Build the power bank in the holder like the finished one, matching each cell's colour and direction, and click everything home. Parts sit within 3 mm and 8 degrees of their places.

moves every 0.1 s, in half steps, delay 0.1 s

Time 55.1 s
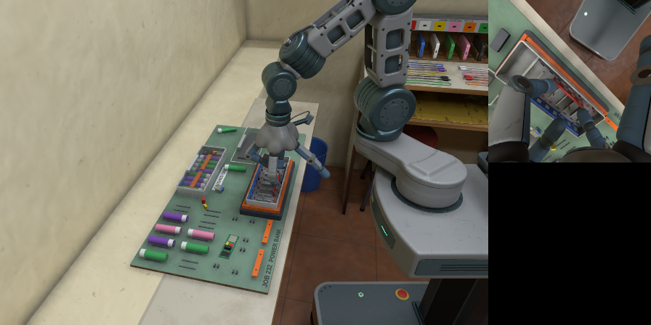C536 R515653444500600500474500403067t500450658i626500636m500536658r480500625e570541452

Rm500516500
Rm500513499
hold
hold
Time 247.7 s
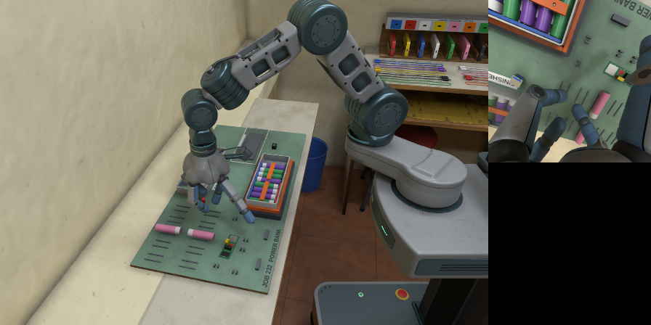C536 R470657427501600500432500427016t500482658i626500636m500518657r480500625e530557440

R477508549501522502500
R489502527
hold
hold
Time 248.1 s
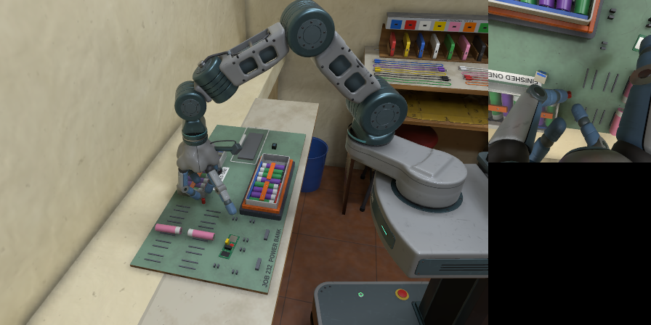C536 R466659436500600500423500436016t500482658i626500636m500518657r480500625e528558443

R499500498500500500500
hold
R500502500
R500514500
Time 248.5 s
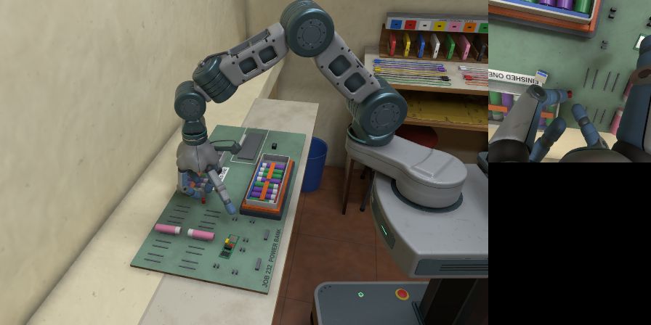C536 R466659436500600500423500436016t500482658i626500636m500518657r480500625e528558443

R500528500
R500530500
R500522500
R500510500
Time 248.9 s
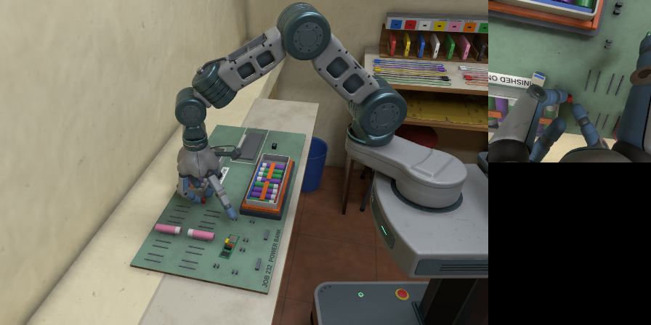C536 R466664436500600500423500436016t500482658i626500636m500518657r480500625e526560443

hold
hold
hold
Rt500506500m500494500
hold
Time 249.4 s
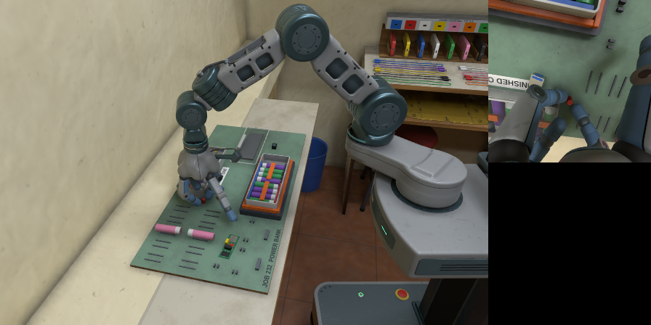C536 R466665436500600500423500436015t500483658i626500636m500517658r480500625e526560443

hold
hold
Rt500503499m500496499
Rt500504498m500494498
Rt500505498m500492498
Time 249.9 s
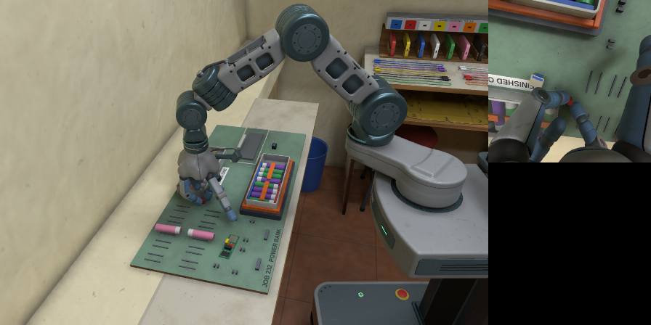C536 R466665436500600500423500436007t500487658i626500636m500513658r480500625e526560443

Rt500505498m500491497
Rt500506497m500491496
Rm500490494
hold
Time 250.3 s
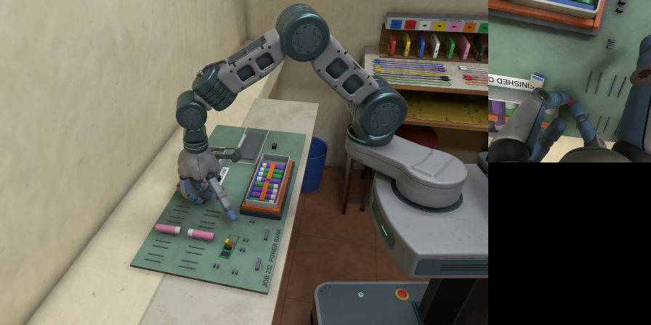C536 R466665436500600500423500436005t500488658i626500636m500512659r480500625e526560443

hold
R504480494500498500500
R510462480500492500500
R524462449500480500500
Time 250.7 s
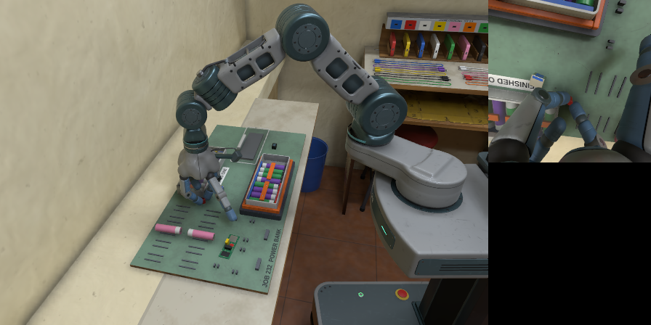C536 R466662435500600500424500435005t500488658i626500636m500512658r480500625e528558442

R539474419500470500500
R549484402500462500500
R551492398500460500500
R550500399500460500500
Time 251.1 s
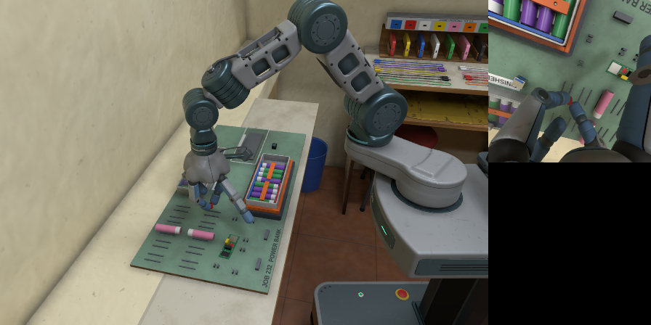C536 R475657418499600500441500419005t500488658i626500636m500512658r480500625e535553434

R546506405499464498500
R537514425499472498500
R526518448500480500500
R514512473500488500500
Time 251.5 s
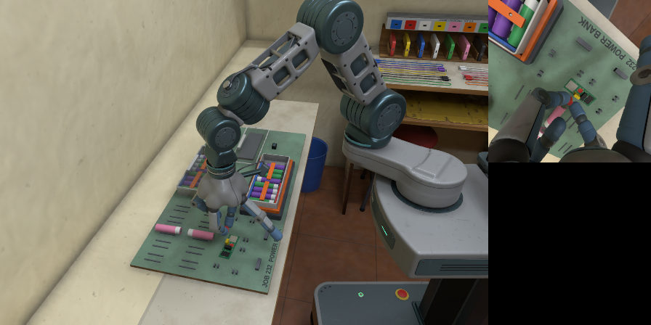C536 R484659400500600500462500407005t500488658i626500636m500512658r480500625e537552427

hold
hold
hold
hold
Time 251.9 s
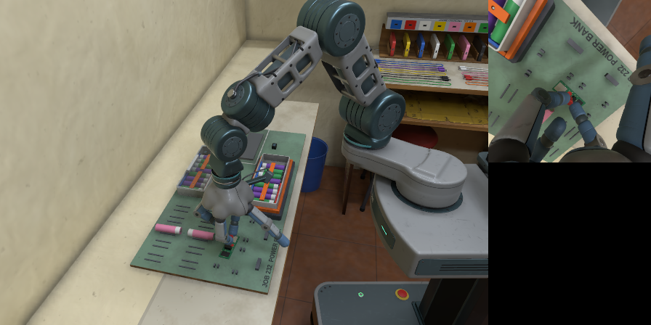C536 R485660398500600500466500406005t500488658i626500636m500512658r480500625e537552426

R500508500
R498514501
R500514500
R500510500e499510503
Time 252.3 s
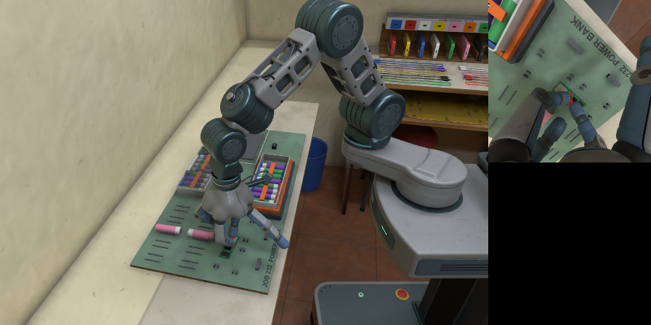C536 R485662398500600500466500406005t500488658i626500636m500512658r480500625e536553426

hold
hold
R500500500
hold
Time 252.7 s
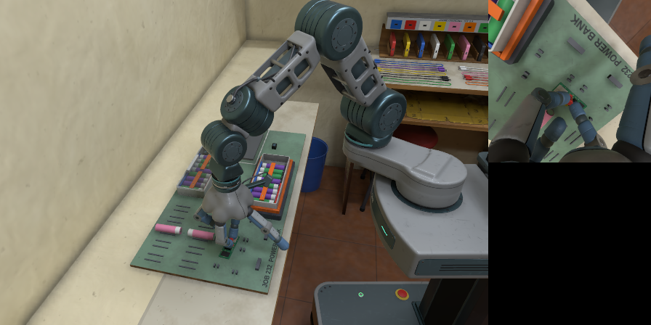C536 R485663398500600500466500406005t500488658i626500636m500512658r480500625e536554426

Rt500491500m500506500
Rt500486499m500510500
Rt500485498m500510500
Rt500495500m500505500
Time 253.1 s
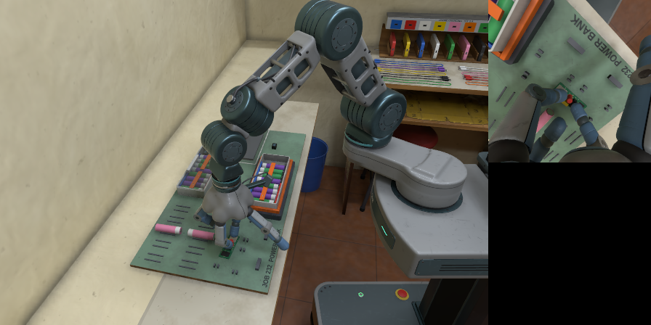C536 R485663398500600500466500406024t500476657i626500636m500519658r480500625e536554426

Rt500504501m500499500
Rt500507501
Rt500506500
hold
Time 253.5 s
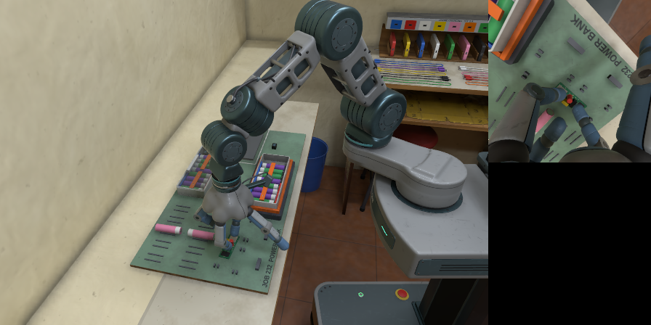C536 R485663398500600500466500406020t500480657i626500636m500519658r480500625e536554426

Rm500499500
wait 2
R500494500
R500488500
R500490500
